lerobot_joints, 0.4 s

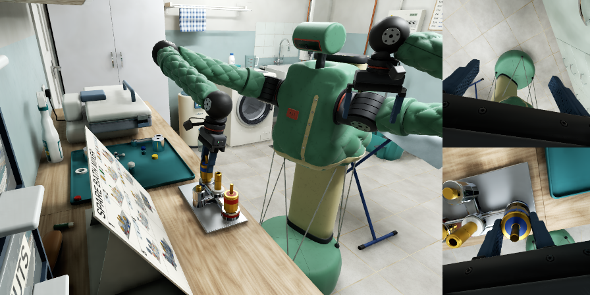R joints 113 29 -107 113 -85 79 -81, 695 -6 949, 18 -5 -98, -29 -96 0, 41. L joints 131 78 -90 136 -54 110 -85, 416 361 1157, -1 0 -100, 50 -86 0, 110. Torso joints 528. Base. Camera 1227 622 1384, -63 -66 -41, -73 68 2
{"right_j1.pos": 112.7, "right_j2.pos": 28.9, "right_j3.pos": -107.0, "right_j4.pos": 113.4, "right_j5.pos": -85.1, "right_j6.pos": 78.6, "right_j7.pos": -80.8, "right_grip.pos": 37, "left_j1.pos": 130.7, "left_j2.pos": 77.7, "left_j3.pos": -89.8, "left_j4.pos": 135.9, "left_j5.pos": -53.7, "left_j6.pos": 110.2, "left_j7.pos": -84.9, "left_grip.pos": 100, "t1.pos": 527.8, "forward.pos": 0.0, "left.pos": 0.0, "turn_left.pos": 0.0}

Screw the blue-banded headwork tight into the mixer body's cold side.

{"right_j1.pos": 112.5, "right_j2.pos": 28.9, "right_j3.pos": -107.2, "right_j4.pos": 113.5, "right_j5.pos": -85.5, "right_j6.pos": 78.5, "right_j7.pos": -80.6, "right_grip.pos": 1, "left_j1.pos": 130.7, "left_j2.pos": 77.7, "left_j3.pos": -89.8, "left_j4.pos": 135.9, "left_j5.pos": -53.7, "left_j6.pos": 110.2, "left_j7.pos": -84.9, "left_grip.pos": 100, "t1.pos": 527.8, "forward.pos": 0.0, "left.pos": 0.0, "turn_left.pos": 0.0}
